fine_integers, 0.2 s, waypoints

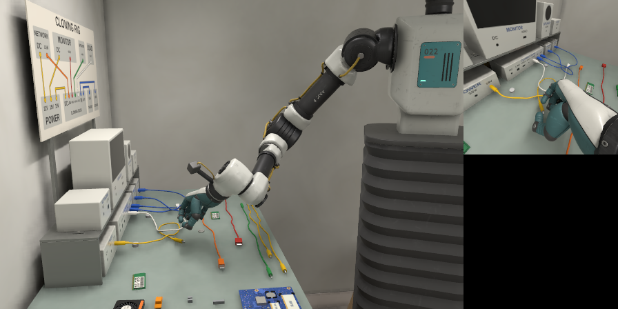R 254 -624 62, 33 -39 -86, -74 -67 2, 9, tips 17 30 107, 17 65 108, 6 44 74, -10 40 66, -22 39 59. Base. Camera 1114 -176 470, -92 -32 -21, -33 94 0
25388,-62366,6240,25881,-11402,6982,947,1692,2978,10681,1743,6499,10805,606,4352,7369,-990,4027,6574,-2164,3945,5913,0,0,0

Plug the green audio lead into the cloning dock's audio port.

26280,-55923,6000,27868,-7785,7620,1026,1630,2933,10663,1694,6527,10870,598,4376,7388,-993,4019,6570,-2171,3960,5912,-24,-30,3
